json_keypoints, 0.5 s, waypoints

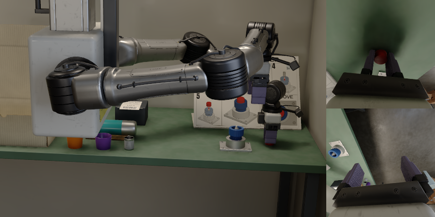R 521 24 274, 0 0 -100, 0 -100 0, 94. L 624 364 25, 0 0 -100, 0 -100 0, 30. Camera 327 -1500 675, -5 96 -28, 100 5 2
{"right": {"points": [520.9, 24.0, 393.8, 520.9, 81.0, 273.8, 520.9, -33.0, 273.8]}, "left": {"points": [623.9, 363.9, 144.8, 623.8, 338.8, 24.8, 623.8, 388.8, 24.8]}}

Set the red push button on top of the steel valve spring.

{"right": {"points": [521.0, 24.1, 393.9, 521.0, 81.1, 273.9, 521.0, -32.9, 273.9]}, "left": {"points": [589.2, 351.2, 214.1, 589.3, 341.0, 94.1, 589.2, 361.0, 94.0]}}
